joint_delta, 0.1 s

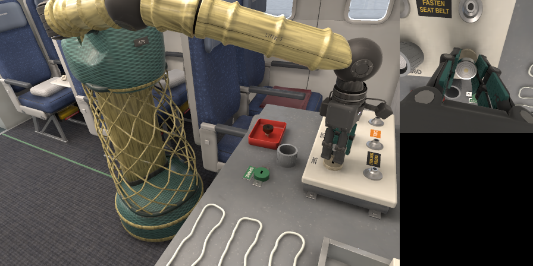R joints 101 -1 53 48 -54 -70 -149, 959 97 112, 0 3 -100, 15 -99 -3, 31. Torso joints 690. Camera 1182 -465 553, -68 48 -56, 62 78 -10

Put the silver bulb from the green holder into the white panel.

R496500499499501502498492
